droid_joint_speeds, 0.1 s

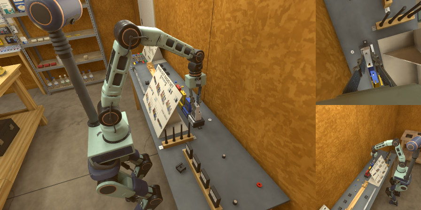R joints -2 20 5 102 -10 59 103, 497 11 994, 0 -13 -99, -100 3 0, 20. Torso joints 330. Base. Camera 114 -658 1590, 18 77 -61, 95 -30 -9

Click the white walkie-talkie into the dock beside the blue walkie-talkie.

[-0.01, 0.08, -0.01, 0.05, -0.01, -0.13, 0.02, 1.00, 0.000, 0.000, 0.000, 0.00]
